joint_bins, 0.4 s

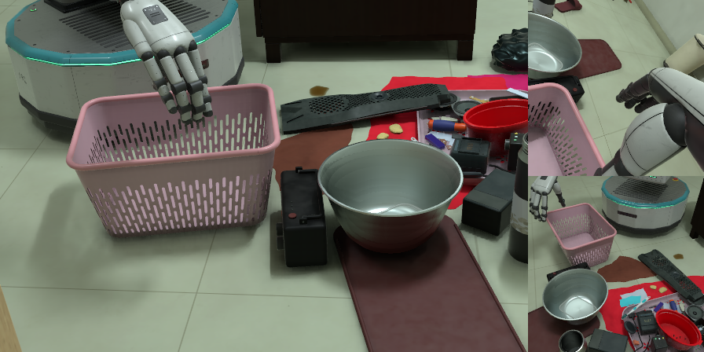R joints 27 40 95 50 22 -83, 705 -242 335, 0 0 -100, 100 0 0, 136, tips 21 -15 175, 30 148 177, 6 149 178, -18 150 173, -40 147 146. Torso joints 25. Camera 1921 -901 999, -70 48 -53, 60 79 -7

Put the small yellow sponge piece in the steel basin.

128 128 127 126 129 129 255 128 128 128 128 128 128 128 128 128 128 128 128 128 128 128 121
